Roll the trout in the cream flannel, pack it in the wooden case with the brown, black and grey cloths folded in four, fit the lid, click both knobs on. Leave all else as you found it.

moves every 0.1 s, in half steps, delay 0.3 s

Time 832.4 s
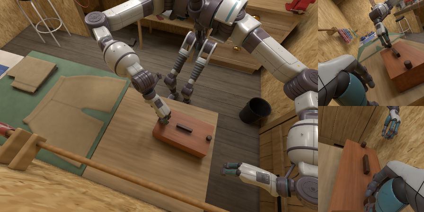C561 R504693334500600500565500424014t521541653i534574654m509577654e415632442 L579678261475597508592526471035t521470654i530415655m506414655e660633346

Rt504530488i497487495m500485493
Rt504533486i497485494m500483492
hold
hold
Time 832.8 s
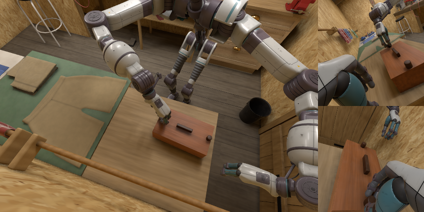C561 R505692334500600500565500424014t522541653i534574654m509577654e415631442 L579678261475597508592526471035t521470654i530415655m506414655e660633346

R500498500
R500500500
R500502500
R500504500t503531488i497486495m499485493
Rt502524491i498489496m499488495
Rt502523492i498490497
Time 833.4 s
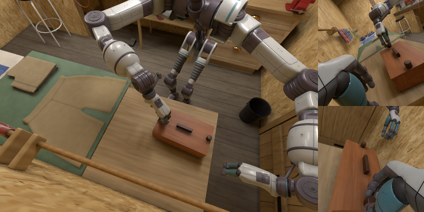C561 R504693334500600500565500424014t522541653i534574654m509576654e415631442 L579678261475597508592526471035t521470654i530415655m506414655e660633346

Rt503527490i498488496m500487495
Rt502524491i498490496m500489495
Rt502518494i499492497m500491496
Rt500506498i499498499m500497499
Rt500499500i500501500m499500500
Rm500501500
Ri500501500m500501500
Rt500500499i500501500m500501500
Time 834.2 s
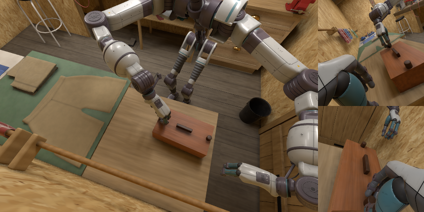C561 R504693334500600500565500424016t521539653i534574654m508577654e415632442 L579678261475597508592526471035t521470654i530415655m506414655e660633346

Rt500498500i500503500m500503500
Rt500494500i500508500m500507500
Rt500490500i500511500m501511500
Rt500490500i500511500m501511500
Rt500494500m501506500
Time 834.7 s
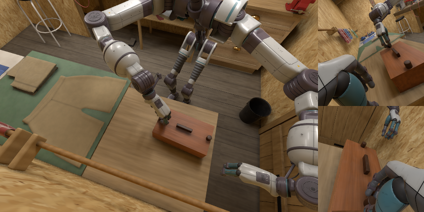C561 R504693334500600500565500424022t521536653i534577654m508580654e415632442 L579678261475597508592526471035t521470654i530415655m506414655e660633346

Rm500501500
Rm500499500
hold
hold
